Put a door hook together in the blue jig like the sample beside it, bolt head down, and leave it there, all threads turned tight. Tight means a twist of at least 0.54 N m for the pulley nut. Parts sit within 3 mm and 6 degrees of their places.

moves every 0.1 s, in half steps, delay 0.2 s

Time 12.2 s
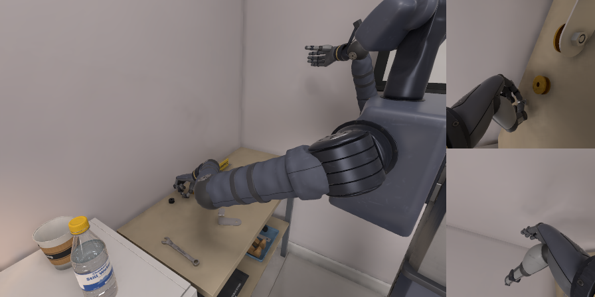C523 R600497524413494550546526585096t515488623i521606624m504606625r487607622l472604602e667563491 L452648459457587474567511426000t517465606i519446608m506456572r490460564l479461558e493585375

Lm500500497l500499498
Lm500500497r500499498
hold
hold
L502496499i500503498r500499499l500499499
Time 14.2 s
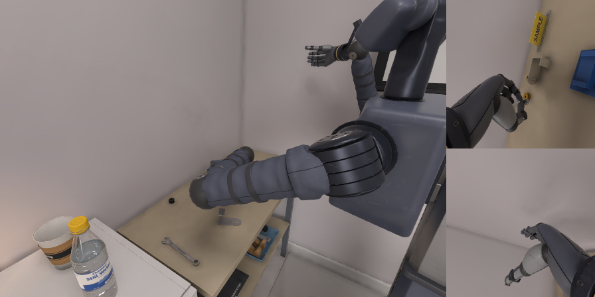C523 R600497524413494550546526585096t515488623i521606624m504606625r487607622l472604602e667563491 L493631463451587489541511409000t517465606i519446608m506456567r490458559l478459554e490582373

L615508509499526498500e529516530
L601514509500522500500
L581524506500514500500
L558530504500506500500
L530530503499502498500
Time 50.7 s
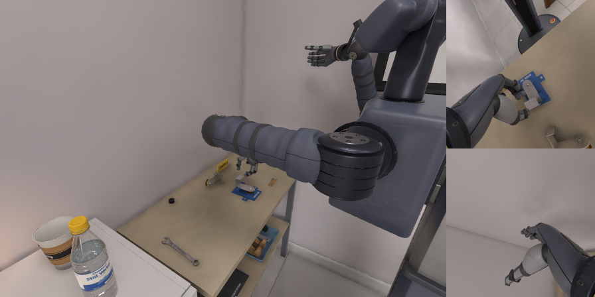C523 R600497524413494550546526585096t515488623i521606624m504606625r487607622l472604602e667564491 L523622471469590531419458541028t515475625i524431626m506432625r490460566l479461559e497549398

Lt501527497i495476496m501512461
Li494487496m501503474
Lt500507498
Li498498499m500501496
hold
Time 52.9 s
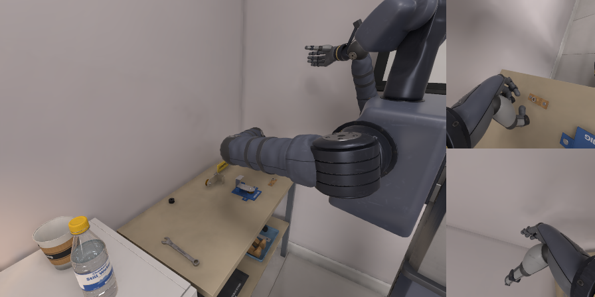C523 R600497524413494550546526585096t515488623i521606624m504606625r487607622l472604602e667563491 L560631490496599515407501464013t517472606i517433608m506456574r490460566l479461559e511568405

L500520500t501496500r500500501
L500510500t500499499i500502499
L502506499t501498499i501504499m500500498r500500498l500500499
Lt500501500i500501500m500500499r500500499l499500500
Lt500498499i500502499m500500499r500500499l500500499
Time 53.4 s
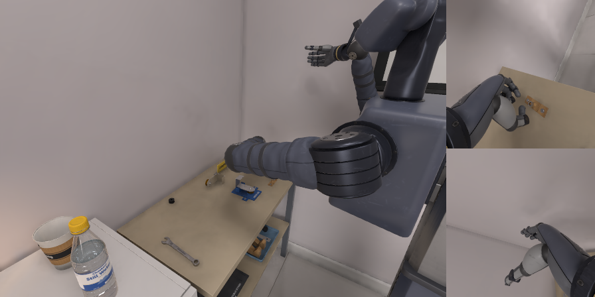C523 R600497524413494550546526585096t515488623i521606624m504606625r487607622l472604602e667563491 L563639492498598517409505459011t517472606i518435608m506457575r490460566l479461559e513573405

Lt500499501i500498501m500500501r500500501l500500501
hold
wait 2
L499506498501498502500
L497514499501496502500
L500524500500496500500e510526493
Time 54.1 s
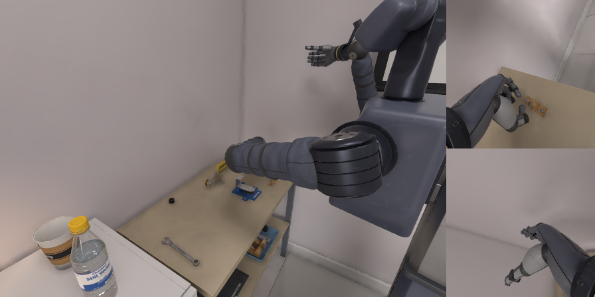C523 R600497524413494550546526585096t515488623i521606624m504606625r487607622l472604602e667563491 L563639492498598518409505459009t517470607i518436608m506457574r490460566l478461560e513574405

L500532500501496502500
L500530500
L500520500
L500512500
L497508499
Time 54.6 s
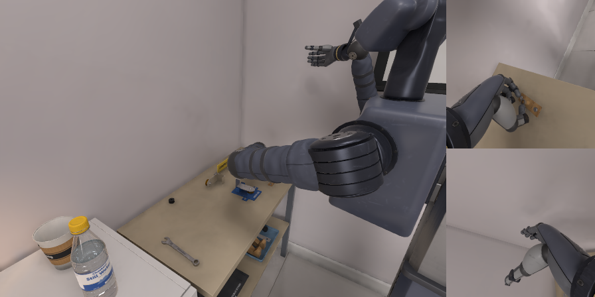C523 R600497524413494550546526585096t515488623i521606624m504606625r487607622l472604602e667563491 L563646492496598518410504456009t518470607i518436608m506457574r490460566l478461560e515578404

L499506498
hold
hold
L500500500
hold
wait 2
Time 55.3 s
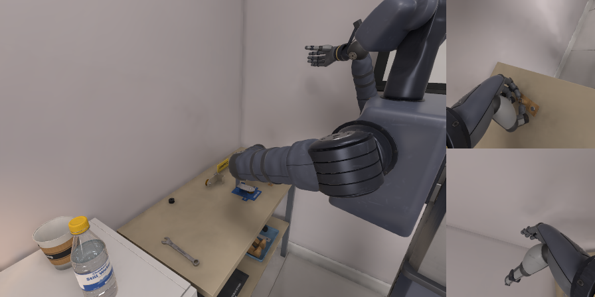C523 R600497524413494550546526585096t515488623i521606624m504606625r487607622l472604602e667563491 L563648492496598518410504456009t518470607i518436608m506457574r490460566l478461560e516580403

Lt500495500i500506500
L503500501
Li500506500
Lt500503499i501506499
Li500501499
Lt500499498i500502498m500500499r500500499l501500499
Lt500496499m500500497r500500497l501500497
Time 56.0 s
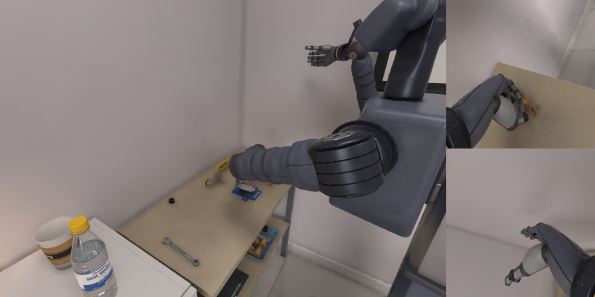C523 R600497524413494550546526585096t515488623i521606624m504606625r487607622l472604602e667563491 L563648492496598518410504456003t517468607i518442609m506457574r490460566l478461560e517580404

Lt500498499
Lt500499500i500502499m500500497r500500497l500500497
Lm500500497l500499498
Lr500499498
Ll500499499
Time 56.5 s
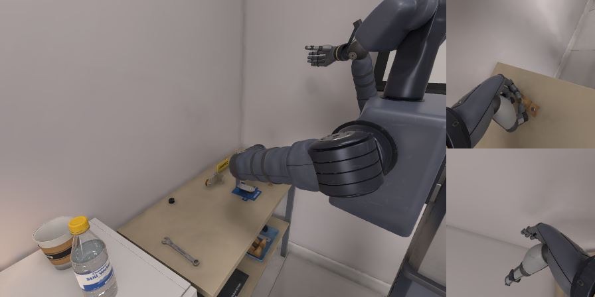C523 R600497524413494550546526585096t515488623i521606624m504606625r487607622l472604602e667563491 L563648492496598518410504456003t517467606i518443607m506457570r490460563l479461556e517580404

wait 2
L500498500
L500496500
L500492500
L499490498
L499488498
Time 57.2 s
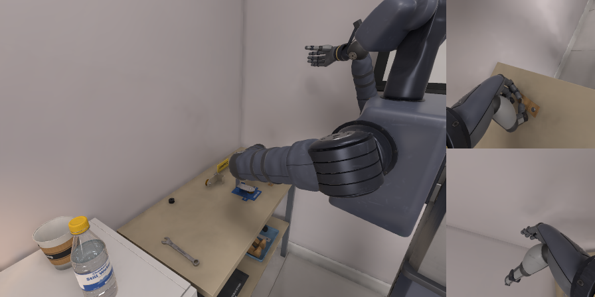C523 R600497524413494550546526585096t515488623i521606624m504606625r487607622l472604602e667563491 L563647492496598518410504456003t517467606i518443607m506457569r490459561l479460555e516580404

L498484501
L498478501
L496474497
L491470491500496500500
L481464485500494500500
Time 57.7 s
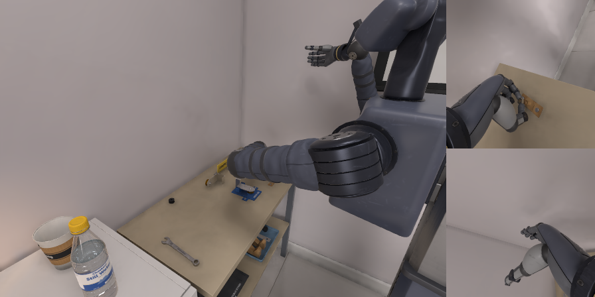C523 R600497524413494550546526585096t515488623i521606624m504606625r487607622l472604602e667563491 L563643492496598518410504456003t517467606i518443607m506457569r490459561l479460555e515578404

L467462474500488500500e447468475
L455464464499482498500e438464466
L448470459499480498500
L444476456498478501500
L441482454498476501500t500498499i500503499m500499499r500499499
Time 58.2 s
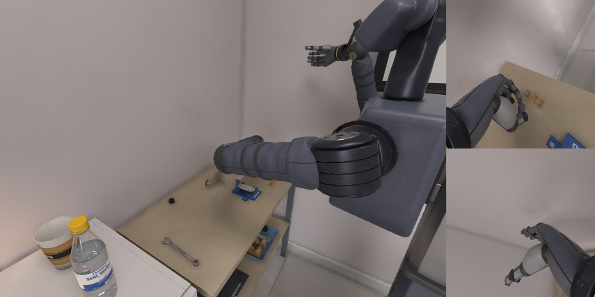C523 R600497524413494550546526585096t515488623i521606624m504606625r487607622l472604602e667563491 L558635488494598518414504450003t517467606i518443607m506457569r490459561l479460555e503571398

L441488454500476500500l500500499
L441498454498478501500t501497499i501504499m500500498r500499498e455480447
L442506456498480501500i501505498m500500498l500500498
L450520463498484501500t500497498m500500498r499500498l500499498
L460534471498488501500t500498498
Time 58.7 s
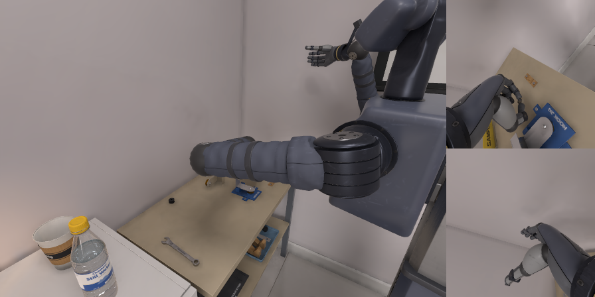C523 R600497524413494549546526585096t515488623i521606624m504606625r487607622l472604602e667563491 L540630474490598515428504431002t518467606i518443608m506456567r490458560l478460554e489564384

L478534484500494500500t499499499i500503499l501500500
L493528495m500500501r500500501l501501501
L499520498m500500502l501501502
L500512500t500499499r500500502
L500506500
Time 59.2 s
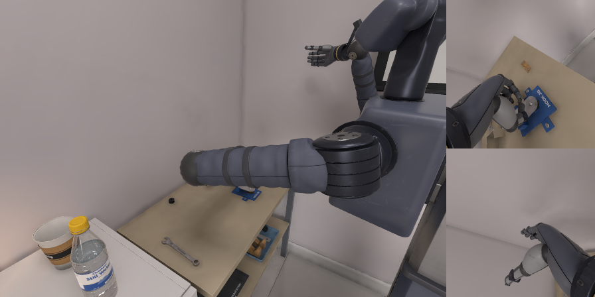C523 R600497524413494550546526585096t515488623i521606624m504606625r487607622l472604602e667563491 L531637467489598514435503424002t518467606i518443609m506456566r490458558l478459553e485567376

hold
hold
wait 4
L500504500501498497500
L499506498503498496500
L497506499504498496500
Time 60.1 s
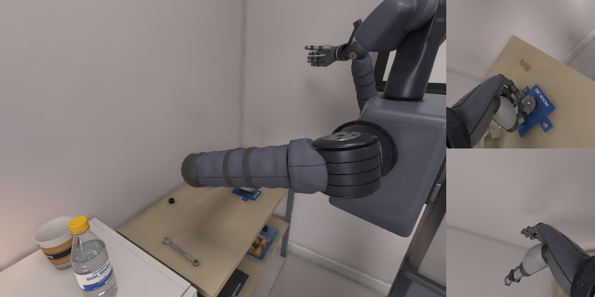C523 R600497524413494550546526585096t515488623i521606624m504606625r487607622l472604602e667563491 L531639467489598514434503425002t518467606i518443609m506456567r490458560l479460555e485568376

L498504501504498496500
L500506500504498496500
L499506498504498496500
L500508500
L500508500
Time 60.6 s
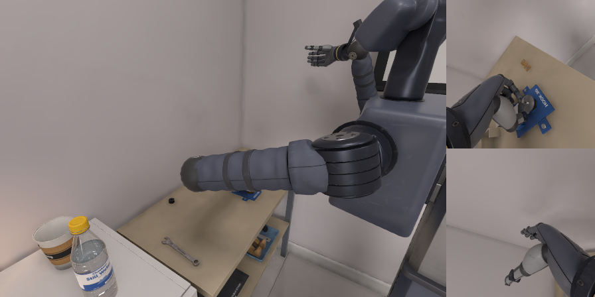C523 R600497524413494550546526585096t515488623i521606624m504606625r487607622l472604602e667563491 L531641468492598517436508423002t518467606i518443609m506456567r490458560l479460555e485570374

L500508500
L500508500
L500506500
L500504500
L500504500i501504498m500500501
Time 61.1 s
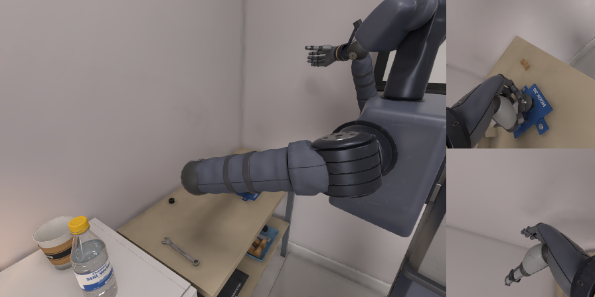C523 R600497524413494550546526585096t515488623i521606624m504606625r487607622l472604602e667563491 L531643468493598518437510423002t518467606i518443609m506456567r490458560l479460555e485572373

L502504499
L500506500500502500500
L500506500500506500500i501504497
L500504500500520500500m500500499
L500504500497534499500i501505498r500500499
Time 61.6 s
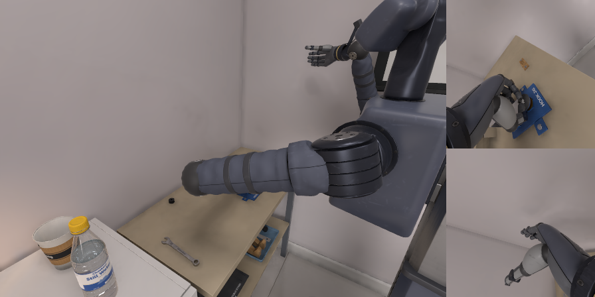C523 R600497524413494550546526585096t515488623i521606624m504606625r487607622l472604602e667563491 L531644468493598518436510424002t518467606i519443608m506456568r490458560l479460555e485573374

L500502500497548499500t500498500l500499499e517532507
L502502499500558500500m500500498r500500498
L502502499500564500500i500505497r500499498l500499498
L503504501499566498500t500498499
L504502500499552498500m500500499
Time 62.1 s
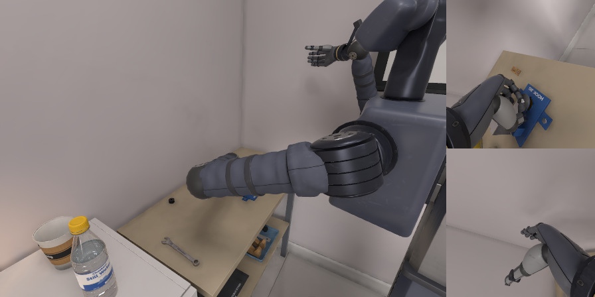C523 R600497524413494550546526585096t515488623i521606624m504606625r487607622l472604602e667563491 L532644468500598519414509450002t518467606i519443608m506456567r490458559l478459554e488577376

L502502499499534498500
L502502499500520500500
L502502499500510500500
hold
hold
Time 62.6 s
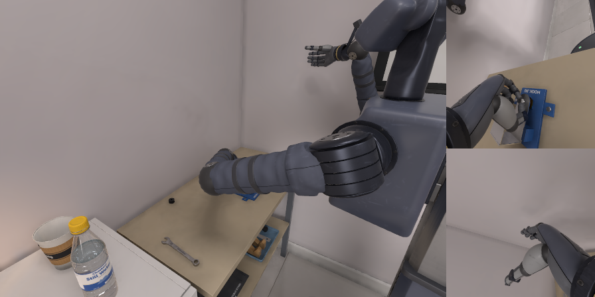C523 R600497524413494550546526585096t515488623i521606624m504606625r487607622l472604602e667563491 L532644468508598518401511487002t518466606i518443608m506456565r490458558l478459552e495580384

hold
L500502500501496502500i501503499
L500502500501490502500t500499500i500501500
L500502500504472503500t500501500i500499500
L499502498509454504500t500503501i499498499e465494453
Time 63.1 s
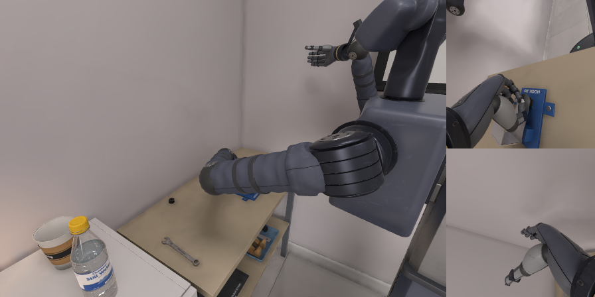C523 R600497524413494550546526585096t515488623i521606624m504606625r487607622l472604602e667563491 L532644468508598518401510488002t518466606i519443608m506456565r490458558l478459552e495580384

L499502498509450504500t500505501i499497499
L499502498509450504500t500505501i499494500m500500501r500501501l500501501
L499502498508452507500t500505500m500501505r500500503l500500503
L500500496507454505500m500500506r500499504l501502505e483484480
L501500497507454505500t501503501m500500506r500500504e493510477
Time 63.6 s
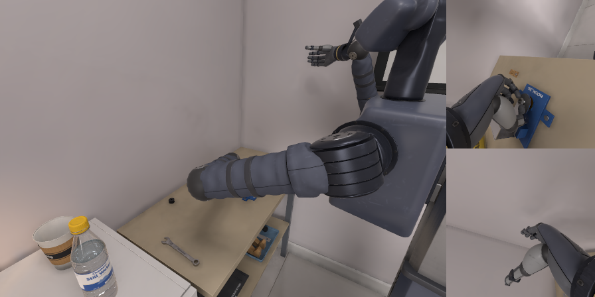C523 R600497524413494550546526585096t515488623i521606624m504606625r487607622l472604602e667563491 L532644468494597525414508450009t517470606i518437608m506456566r490458559l478459553e488577375

L501500497507456505500t501502501m500500504l500500502
L500500500505456506500t501499501m500500503r500502504l500500503
L498500501506454508500t500498500i500502499r500502502l500500502
L500500500506442512500t501496499i501504498m500500497r500501499l501500499
L499500498504424516500t500498500i500499500m500500501r500500501l501500500
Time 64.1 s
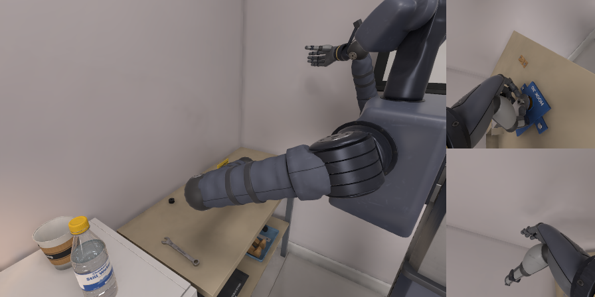C523 R600497524413494550546526585096t515488623i521606624m504606625r487607622l472604602e667563491 L531644467478594524441507420012t517473606i518435608m507457573r490459565l478461559e487581370

L497498499503414519500t501499500i500498501
L498496501501410520500e577546560
L500496500497408520500t501500500l500500501
L502496499494408519500t500501501e597518585
L503498496494424514500
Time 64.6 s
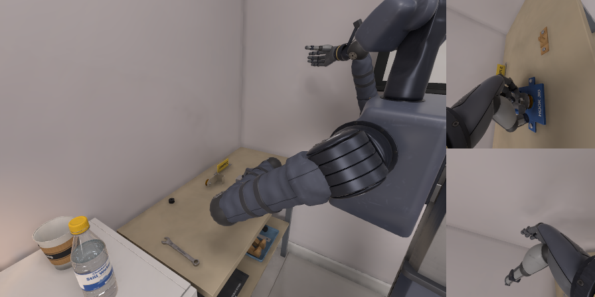C523 R600497524413494550547526585096t515488623i521606624m504606625r487607622l472604602e667563491 L530643466454589500509505401009t518470606i518435608m507457574r490460566l479461559e503598375

L501498497494448510500e554492553
L500500496494472505500
hold
hold
hold
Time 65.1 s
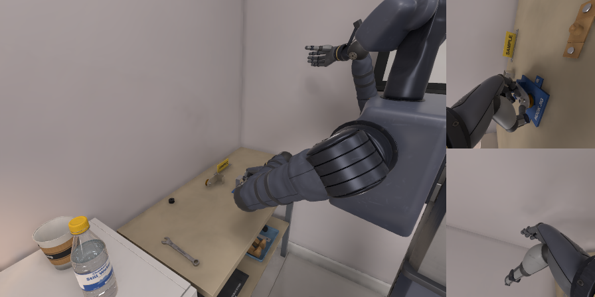C523 R600497524413494550546526585096t515488623i521606624m504606625r487607622l472604602e667563491 L530643465453584472556503417010t518471607i518435608m507457574r490460566l479461560e520600391

Lt500498500i500502500e495492503
L500500500500502500500t499495500i500505500
Li500505500
L499500498500504500500t500497500i501505500
L500500500500508500500i501505500
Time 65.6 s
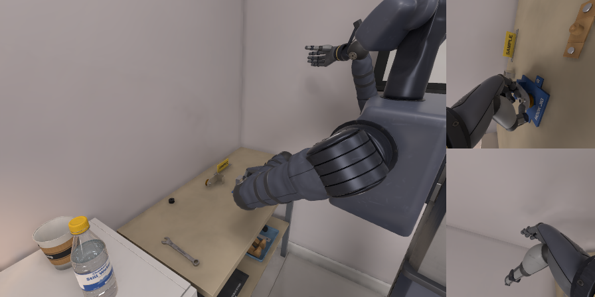C523 R600497524413494550546526585096t515488623i521606624m504606625r487607622l472604602e667563491 L530643465453584472555503417007t518469607i518438608m507457574r490460566l479461560e519599391

L500500500500516500500t500502499i500501499e478494493
L500500500500540500500t500500498i500502498m500500498r500500499l500500499
L500500500500564500500t500498498i500503498m500500497r500500497l500500497
L500500500500582500500t501496499m500500497
L500500500499590498500t500497499i500504498m500500497r500500497l501500497e412462437
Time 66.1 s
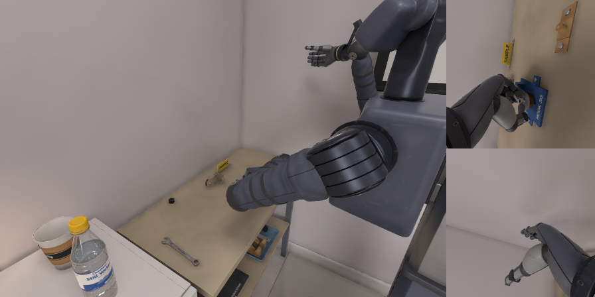C523 R600497525413494550546526585096t515488623i521606624m504606625r487607622l472604602e667563491 L530643465448584483535503406004t517468606i518441608m507457573r490460566l479461559e514598388

L500500500499592498500t500497499i501504498m500500497r500500497
L500500500499594498500m500500497r500500497l501499498e421438446
L503500501501596497500m500500497r500500497l500500498e427416463
L503500501501592497500m500500497l500500498e440392492
L502500499499580498500
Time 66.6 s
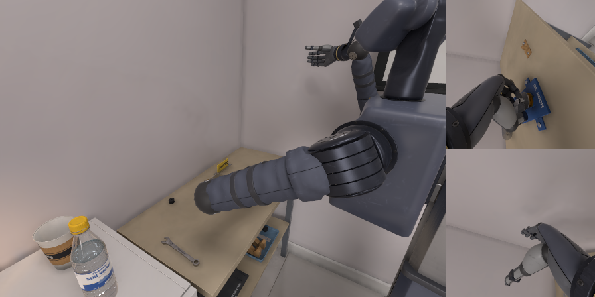C523 R600497524413494550546526585096t515488623i521606624m504606625r487607622l472604602e667563491 L530643467453584528452502412002t518466606i519442608m507456568r490460561l479460555e493587373

L503500501499568498500m500499498r500499498l500499498
L502498504501562497500
L500498504501562497500e543358599
L497496504499566498500m500500499r499498499l500499500e557402590
L500498500497568499500
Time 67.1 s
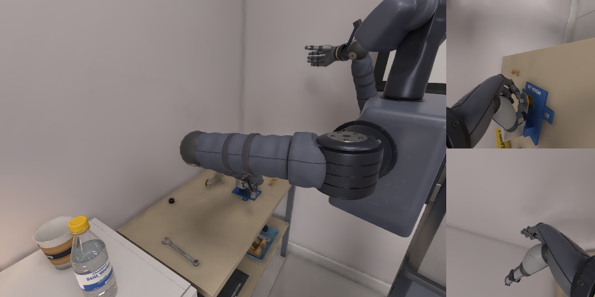C523 R600497524413494550547526585096t515488623i521606624m504606625r487607622l472604602e667563491 L532643468483583553407504463002t517466606i519442607m507456565r490459558l479459552e485555381

L503500496498562501500e533496539
L503500496498550501500
L500500496497528499500e510512511
hold
hold
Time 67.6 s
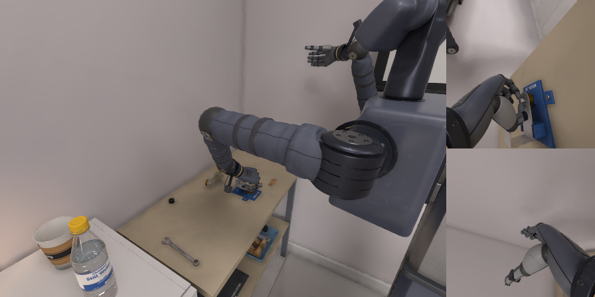C523 R600497524413494550546526585096t515488623i521606624m504606625r487607622l472604602e668563491 L533643468512584554401503516002t518466606i519442608m507456564r490457557l478458552e496543396

L502500499500500500500
L502500499500496500500t500498499i500503499
L500500500500484500500t500499500i500501500
L501498502500466500500t500501500i500499500
L501498502502438499500t500503501i500497500
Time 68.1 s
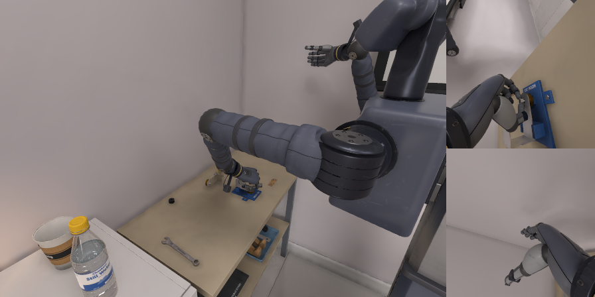C523 R600497524413494550546526585096t515488623i521606624m504606625r487607622l472604602e668563491 L533643468512584553401504516002t518466606i519442608m507456564r490457557l478458552e496544396

L500500500502418499500t500504500i500496499
L501500497500410500500t500504501i500496500
L498500496498410501500t500503500e467610427
L496500497499410503500t500502499
L496498500501408502500t500500499i499499500m500500502r500501501l500501501e520614478
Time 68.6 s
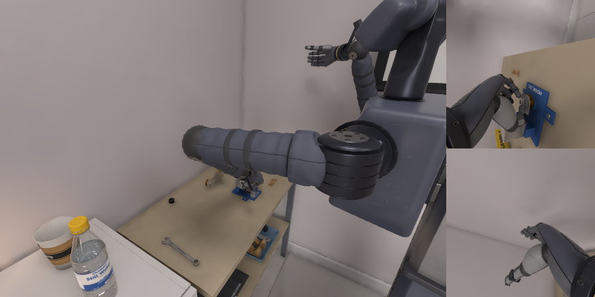C523 R600497524413494549546526585096t515488623i521606624m504606625r487607622l472604602e668563491 L532643468476584548413504451010t518471607i518437608m507456564r490457557l478458552e486552383

L496500500503406501500t500499500m500501505r500502504l501502503
L498500501503406501500t500498500m500501507r500501504l500501502e557574536
L500500500501406502500m500500506l501502503
L501498502501406502500m500500504r500500502l501502503
L502500499501406502500m500500503r500500502l501501503e585544562
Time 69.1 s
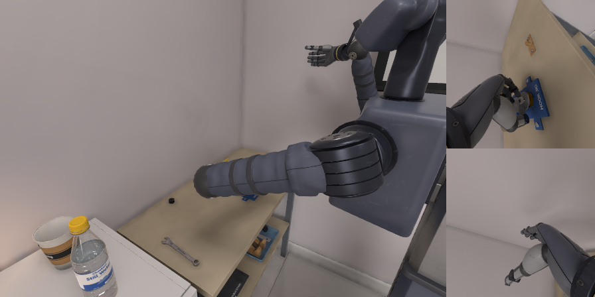C523 R600497524413494550546526585096t515488623i521606624m504606625r487607622l472604602e668563491 L529643466448584513481503402010t518471606i518436608m507457570r490459561l478460555e492579380

L502500499499412503500r500500502
L502500499499436503500r500500502
L502500499501460502500r500500502l500500501
L502500499501480502500
Ll500499501
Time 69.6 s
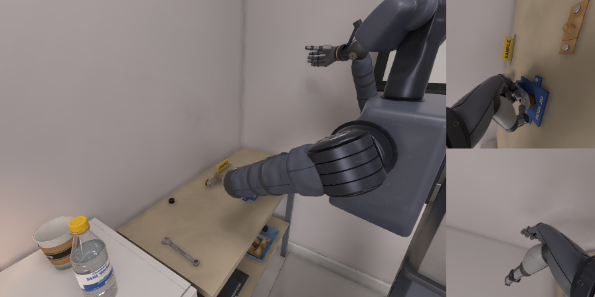C523 R600497525413494550547526584096t515488623i521606624m504606625r487607622l472604602e668563491 L530643465452584474551503414009t518470606i518436608m507457574r490459564l479462558e512590394

L500500500r500501501
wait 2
Lt500499500i500501500
Lt500495500i501505500
L500500500500502500500
Li501505500
L498500501500504500500i500505500
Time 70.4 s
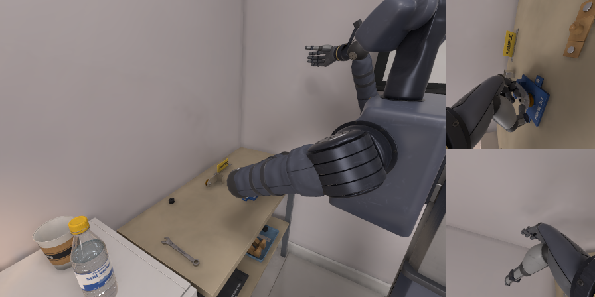C523 R600497524413494550546526585096t515488623i521606624m504606625r487607622l472604602e668563491 L530643464453584472556503417007t518469606i518438608m507457574r490460566l479461559e515590396

L500500500500508500500t500501499i500502499
L500500500500516500500t500499498i500502498m500500497r500500497l500500498
L500500500500540500500l501500497
L500500500500564500500t500496499i500504499m500500497r500500497e435474464
L500500500500580500500m500500497r500500497l501499498
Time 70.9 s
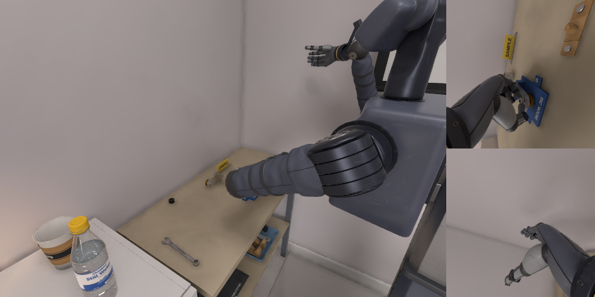C523 R600497524413494550546526585096t515488623i521606624m504606625r487607622l472604602e668563491 L530643465451584475550503413003t518467606i518442608m507457573r490460565l478461559e513590394

L500500500499590498500i501504498m500500497r500500497l500500498
L500500500499594498500t500496499i501504498m500500497r500500497l500500498e422450439
L500500500499594498500m500500497r500499497l500500498
L502500499499594498500m500500497l500499498e442426460
L503500501501594497500
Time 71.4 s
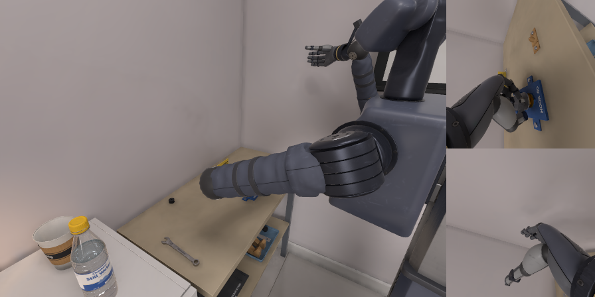C523 R600497524413494549546526585096t515488623i521606624m504606625r487607622l472604602e668563491 L530643467447583515477503403002t518466606i519442608m507457568r490460560l479460555e494580381

L503502501501592497500m500499498r500499499l500499499
L503500501501588497500
L501498502499584498500
L500496504499584498500e546416578
L499496503499578498500e538472553
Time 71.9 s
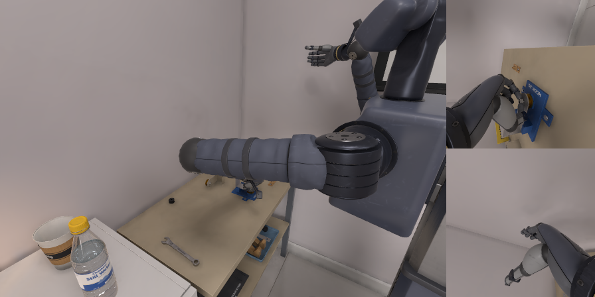C523 R600497524413494550546526585096t515488623i521606624m504606625r487607622l472604602e668563491 L531643468477583550411503454002t517466606i519442608m507456564r490459558l478459553e485556381

Re502498499 L500502496497566499500e528508533
L500502496497542499500
L501500497498518501500e506512508
L503500501
hold
